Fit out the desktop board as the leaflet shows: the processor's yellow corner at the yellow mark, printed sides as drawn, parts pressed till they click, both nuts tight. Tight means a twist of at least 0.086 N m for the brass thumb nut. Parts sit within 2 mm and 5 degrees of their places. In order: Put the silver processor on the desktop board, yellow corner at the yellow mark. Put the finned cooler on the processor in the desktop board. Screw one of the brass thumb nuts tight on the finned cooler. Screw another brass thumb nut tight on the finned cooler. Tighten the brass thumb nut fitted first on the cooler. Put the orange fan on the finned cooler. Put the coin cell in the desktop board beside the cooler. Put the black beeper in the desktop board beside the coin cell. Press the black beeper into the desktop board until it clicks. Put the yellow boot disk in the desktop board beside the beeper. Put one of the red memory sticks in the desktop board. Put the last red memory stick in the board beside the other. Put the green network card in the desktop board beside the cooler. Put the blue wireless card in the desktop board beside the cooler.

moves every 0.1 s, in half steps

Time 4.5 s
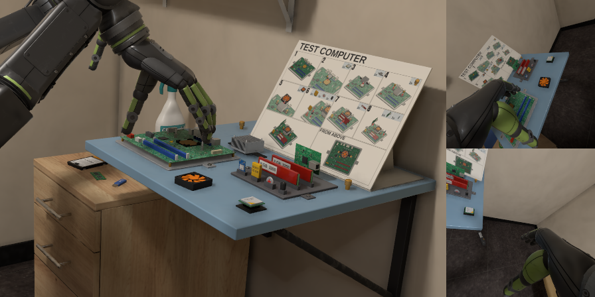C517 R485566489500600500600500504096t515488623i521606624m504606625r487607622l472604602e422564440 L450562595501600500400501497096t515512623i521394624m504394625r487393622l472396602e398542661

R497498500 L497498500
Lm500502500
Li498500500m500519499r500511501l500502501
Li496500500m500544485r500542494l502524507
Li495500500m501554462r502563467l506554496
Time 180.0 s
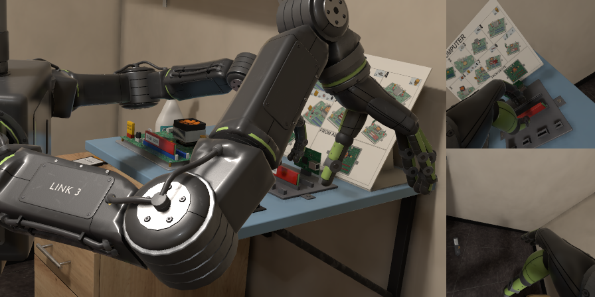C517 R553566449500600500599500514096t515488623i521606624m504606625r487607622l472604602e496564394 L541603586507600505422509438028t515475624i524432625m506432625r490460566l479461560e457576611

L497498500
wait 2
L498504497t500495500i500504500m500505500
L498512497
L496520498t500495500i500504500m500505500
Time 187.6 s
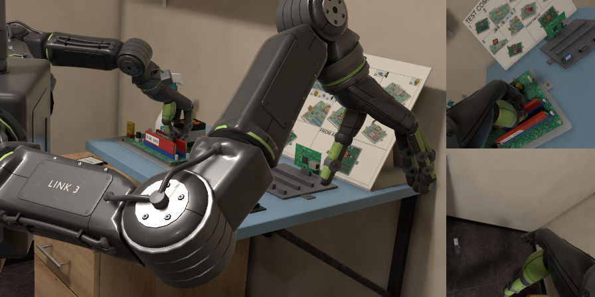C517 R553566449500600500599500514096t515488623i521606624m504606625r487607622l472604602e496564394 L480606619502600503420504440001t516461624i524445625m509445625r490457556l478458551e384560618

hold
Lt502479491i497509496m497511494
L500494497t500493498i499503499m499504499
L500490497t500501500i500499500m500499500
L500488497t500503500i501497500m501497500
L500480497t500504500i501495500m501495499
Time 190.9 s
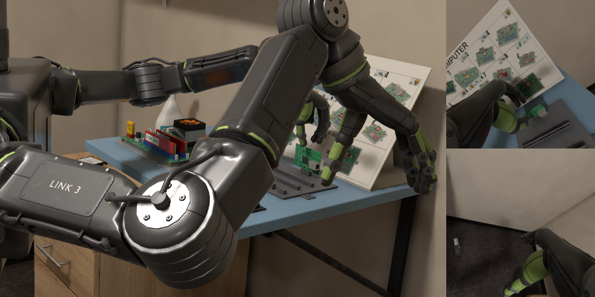C517 R553566449500600500599500514096t515488623i521606624m504606625r487607622l472604602e496564394 L556596603507600506421509439025t515473624i524434625m506433625r490460566l479461560e462574608

hold
hold
hold
L498506497t500495500i500504500m500505500
L496514495
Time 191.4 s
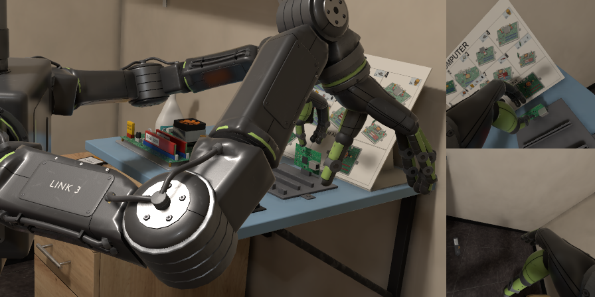C517 R553566449500600500599500514096t515488623i521606624m504606625r487607622l472604602e496564394 L555596603507600505421509439023t515472624i524435625m506435625r490460566l479461560e462574608

L496520495t500495500i500504500m500505500
L496522498t499495500i500504500m500505500
L497518500t499496500i500504500m500505500
L499510498t500495500i500504500m500505500
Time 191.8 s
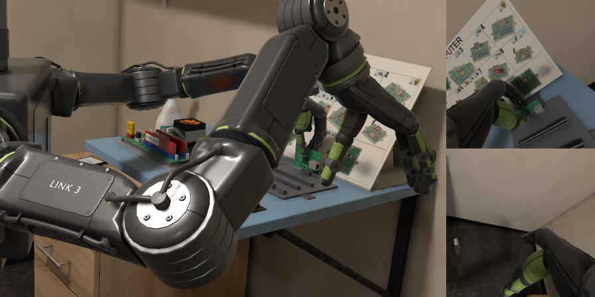C517 R553566449500600500599500514096t515488623i521606624m504606625r487607622l472604602e496564394 L555601603507600506421509439010t515466625i524440625m506442625r490460566l479461560e461576608

L499504498t500495500i500504500m500505500
Lt500495500i500504500m500505500
Lt500495500i500505500m500505500
Lt500495500i500505500m500500499
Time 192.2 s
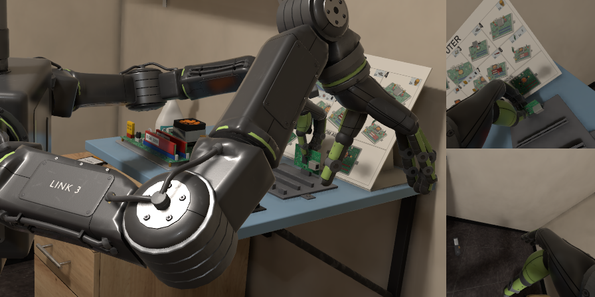C517 R553566449500600500599500514096t515488623i521606624m504606625r487607622l472604602e496564394 L555602603507600506421509439000t515460625i524445625m506446626r490460566l479461560e461576608

Lt500498499i500501500m500502499
Lt501491496i499503498m500506497r500500499l500500499
Lt502484493i498506496m499510495r500500497l500500497
Lt502480492i498509496m499512494
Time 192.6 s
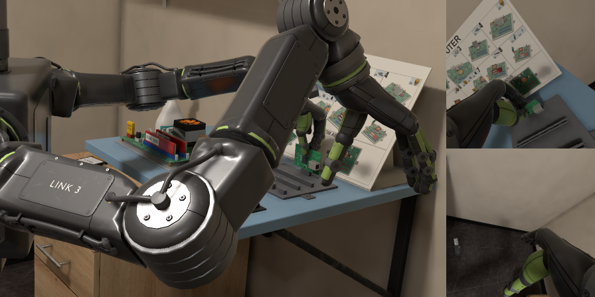C517 R553566449500600500599500514096t515488623i521606624m504606625r487607622l472604602e496564394 L555602603507600505421509439000t515459624i524446625m507447626r490460565l479461558e461576608

Lr500500497l501500497
Lr500500497
Lr500500497l501499498
L499492498r500500497l500500498
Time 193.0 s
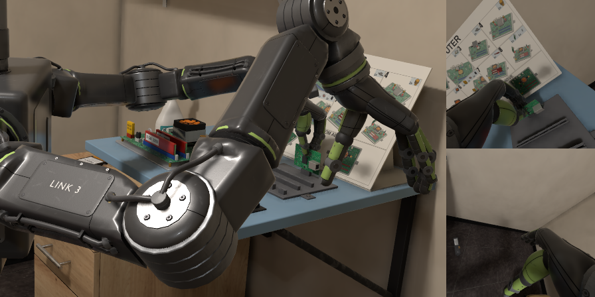C517 R553566449500600500599500514096t515488623i521606624m504606625r487607622l472604602e496564394 L555602603507600506421509439000t515458624i524447625m508447626r490460561l479460555e461576608

L499488498
L499480498r500499497l500500498
L497472500
L497450500
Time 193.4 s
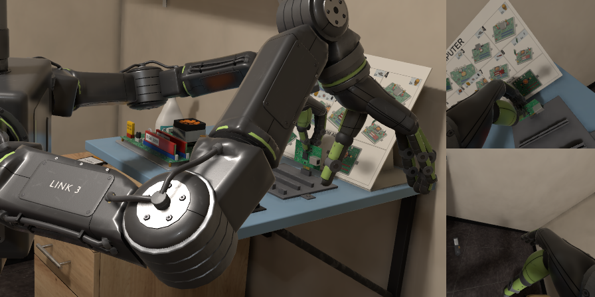C517 R553566449500600500599500514096t515488623i521606624m504606625r487607622l472604602e496564394 L555599602507600506421509439000t515458624i524447625m508447625r490459558l479460553e461575608

L499432498r500499499l500499499
L499438498
L499454498
L497472500t502481492r499499499l500499499
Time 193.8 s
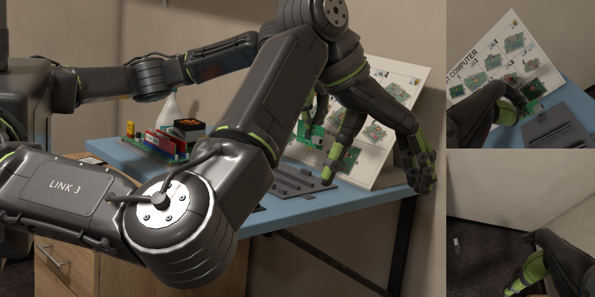C517 R553566449500600500599500514096t515488623i521606624m504606625r487607622l472604602e496564394 L555587602507600506421509439000t515458624i524447625m508447625r490458557l478459552e464570606

L497484500
hold
hold
hold
B500500503
